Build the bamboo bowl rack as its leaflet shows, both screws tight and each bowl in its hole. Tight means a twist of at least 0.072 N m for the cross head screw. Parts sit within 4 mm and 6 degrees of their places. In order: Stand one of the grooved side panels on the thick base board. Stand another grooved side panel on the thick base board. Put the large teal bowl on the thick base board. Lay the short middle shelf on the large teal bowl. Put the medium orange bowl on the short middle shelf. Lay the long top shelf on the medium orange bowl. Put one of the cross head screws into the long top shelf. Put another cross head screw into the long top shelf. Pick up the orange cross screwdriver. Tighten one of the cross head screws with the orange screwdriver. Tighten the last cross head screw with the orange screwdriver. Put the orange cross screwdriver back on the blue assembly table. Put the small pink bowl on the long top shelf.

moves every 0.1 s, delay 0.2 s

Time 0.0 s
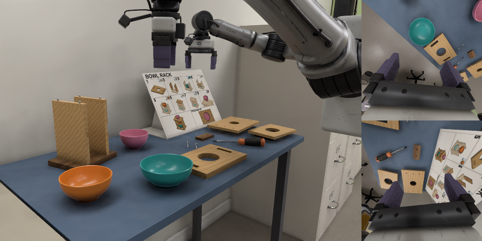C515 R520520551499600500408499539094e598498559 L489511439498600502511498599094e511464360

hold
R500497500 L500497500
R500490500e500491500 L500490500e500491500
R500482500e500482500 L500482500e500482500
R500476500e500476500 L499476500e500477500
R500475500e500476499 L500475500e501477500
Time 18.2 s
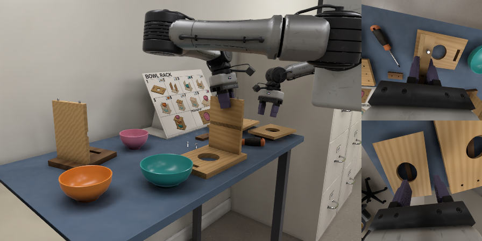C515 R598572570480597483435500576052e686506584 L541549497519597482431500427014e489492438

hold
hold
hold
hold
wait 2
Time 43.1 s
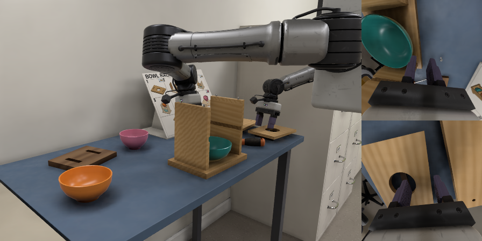C515 R595586568480597483435500576052e680512585 L507568505510598481450522584026e488501437

R499502499500500500460e499499500 L450497492515517513500e490491469
R499502500500500500460e499499500 L448501481516522515500e487495455
R500500500500500500460 L449500470514525516500e488494446
R500500499500500500490 L453501463510525516500
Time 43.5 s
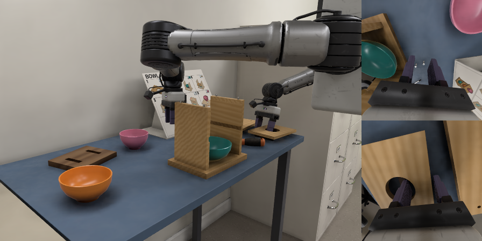C515 R595589567480597483435500576046e679515585 L490566508497600494463504593036e487499432

R500500499500500500490 L457500458506524514500
R500500500500500500490 L462500454501524512500
L466500451495524509500
Re500499500 L470500448491523506500e503491459
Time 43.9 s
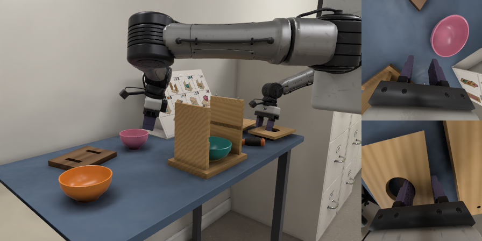C515 R595589567480597483435500576041e679515586 L472566496478597514496485599036e483497409

L475501445488522504500
L480501443485522502500
L485502440482523499500
L490500440481523497500
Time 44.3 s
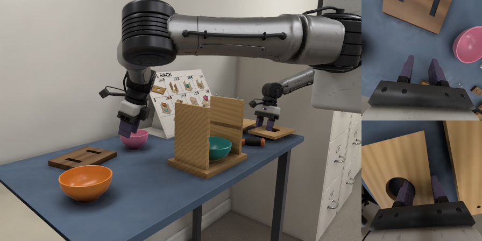C515 R595589567480597483435500576041e679514586 L456566472472595514535497594036e484494390

L498501440481522495500
L505500444482520495500e510493472
L507501456486516495500
L506500471491511497500
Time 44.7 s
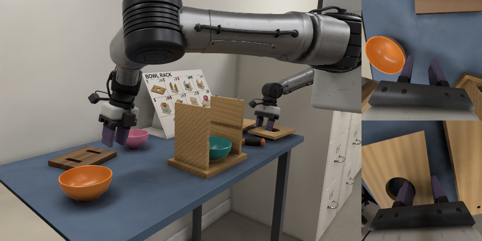C515 R595589567480597483435500576041e679514586 L452567446477597496564518574036e488493375

L504500486495506498500
L502500496
hold
hold
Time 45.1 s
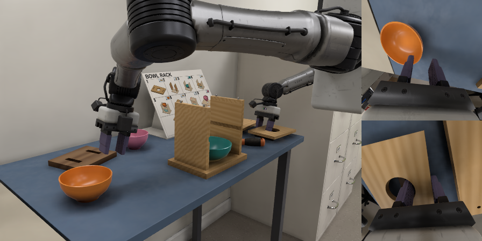C515 R595589567480597483435500576041e679515586 L454567432480597486577524559036e491491368

R500495500
R499489500
R494481501
R486474503
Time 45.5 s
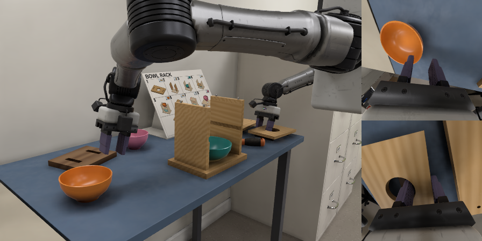C515 R595589567480597483435500576041e679514585 L454567432481597485577524558036e491491368

R474470505499499500500
R463470506499498500500
R453474504500497500500
R446478501500497500500e450504510
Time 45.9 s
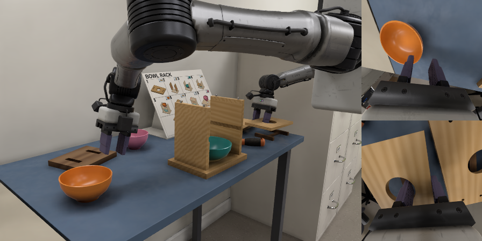C515 R591580568480597483435500576041e676513587 L455567432481597485577524558036e491491368

R443482496500498500500e444505507
R442485492500498500500e442507503
R442490488500497500500e441508499 L500500500
R441492485e441505496
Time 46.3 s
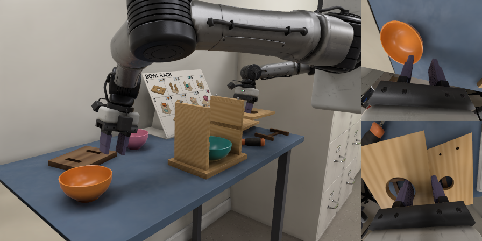C515 R567569569481597482432500573041e656515591 L454567432481597485577524559036e491491368

R442494482500498500500
R443496480501497500500
R445498477501497501500
R445500475500498501500
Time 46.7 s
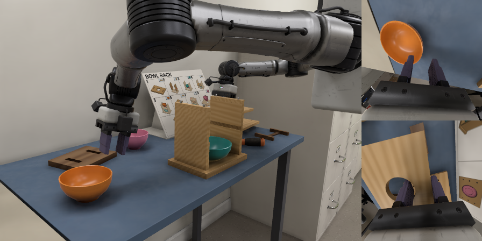C515 R542565563482597481429501571041e630518589 L455567432481597485577524559036e491491368

R446501472500498500500
R447500470500497500500
R449500468500497501500
R451501465500498501500
